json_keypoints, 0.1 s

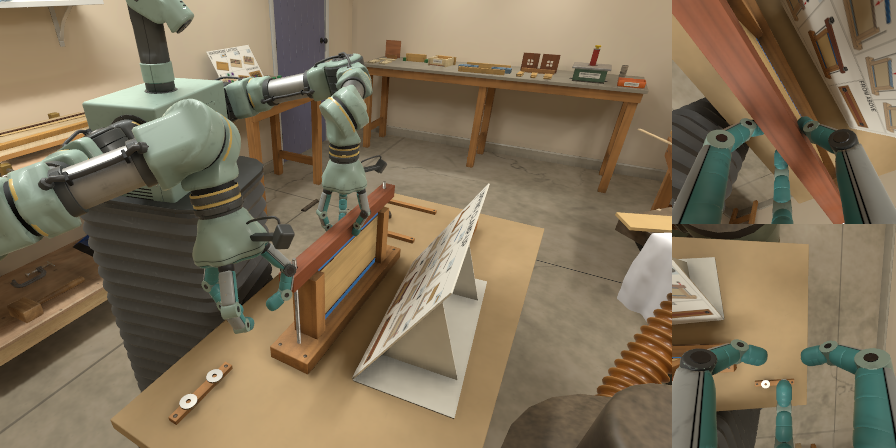R 431 -444 268, 27 -16 -95, -70 -71 -7, 40, tips 0 -28 133, 24 14 132, -24 14 133. L 463 -70 207, 1 0 -100, 96 -26 1, 39, tips 0 26 152, 22 -17 149, -22 -17 149. Base. Camera 642 -817 651, -22 84 -50, 97 26 0
{"right": {"points": [398.6, -424.6, 382.3, 451.6, -422.5, 270.5, 409.7, -465.6, 266.1], "thumb": [0.0, -28.2, 132.8], "index": [24.5, 14.2, 132.3], "middle": [-24.1, 14.0, 132.5]}, "left": {"points": [461.2, -70.4, 326.7, 490.9, -78.0, 207.0, 434.3, -62.6, 206.4], "thumb": [0.0, 26.4, 151.5], "index": [22.3, -16.6, 148.9], "middle": [-22.3, -16.7, 148.7]}, "base": [0.0, 0.0, 0.000]}

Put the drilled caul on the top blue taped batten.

{"right": {"points": [371.7, -420.7, 350.6, 426.0, -417.3, 239.0, 381.5, -462.9, 234.2], "thumb": [0.0, -30.0, 132.8], "index": [26.2, 15.1, 132.3], "middle": [-25.9, 14.9, 132.5]}, "left": {"points": [461.0, -69.9, 325.4, 491.0, -77.5, 205.7, 434.0, -61.9, 205.0], "thumb": [0.0, 27.4, 151.5], "index": [23.3, -17.6, 148.9], "middle": [-23.3, -17.7, 148.7]}}
